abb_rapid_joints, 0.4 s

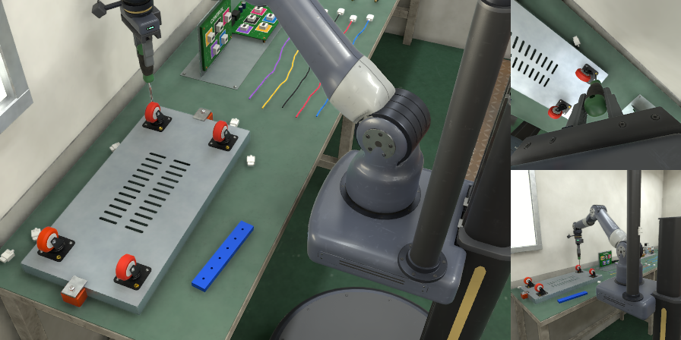R joints 11 56 42 0 81 114, 664 -115 179, 0 0 -100, 82 -58 0, 31. Torso joints 582. Base. Camera -57 944 1049, 27 -66 -70, -92 -39 0
MoveAbsJ [10.8,56.4,42.5,0.1,81.2,114.3], vmax, fine, tool0;
g_MoveTo 31.1;
Set_torso [582.3];
Set_base [0.0,0.0,0.0];

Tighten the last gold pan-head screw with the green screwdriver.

MoveAbsJ [10.9,56.2,42.4,0.1,81.5,112.7], vmax, fine, tool0;
g_MoveTo 21.2;
